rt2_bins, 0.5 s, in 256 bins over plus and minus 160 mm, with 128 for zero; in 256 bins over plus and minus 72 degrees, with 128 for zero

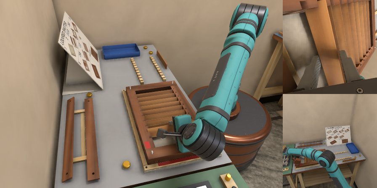R 591 492 50, 7 -76 -65, 6 -64 76, 37. Camera 793 966 607, -13 -77 -62, -99 16 2

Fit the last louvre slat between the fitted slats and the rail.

0 126 144 141 128 128 128 170
